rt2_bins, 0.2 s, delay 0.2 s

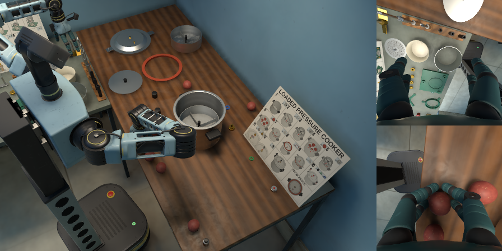R 316 -49 36, 1 21 -98, 100 -6 0, 4, tips 19 -8 131, 19 12 132, -19 29 132, -19 -28 132. L 290 445 300, 0 0 -100, 0 -100 0, 112, tips 19 66 131, 19 -66 131, -19 -66 131, -19 66 131. Base. Camera -107 -887 1282, 40 47 -78, 76 -65 0

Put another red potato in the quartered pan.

0 128 124 151 128 128 128 247 128 128 128 128 128 128 128 128 128 128 128 128 128 128 128 128 128 128 0 128 128 128 128 128 128 128 128 128 128 128 128 128 128 128
